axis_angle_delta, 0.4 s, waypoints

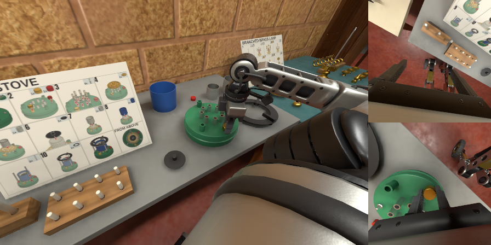R 244 -430 78, 0 0 -100, -60 80 0, 29. L 394 208 274, 0 0 -100, 0 -100 0, 110. Base. Head -46 41. Camera 99 -61 419, 52 -54 -66, -72 -70 0

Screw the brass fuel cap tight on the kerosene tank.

right position: -0.1 0.1 0.1; rotation: 0.01 0.01 -1.00 1.1; gripper: 4.1
left position: 0.0 0.0 0.0
base: 0.0 0.0 0.0
head: 0.1 0.0
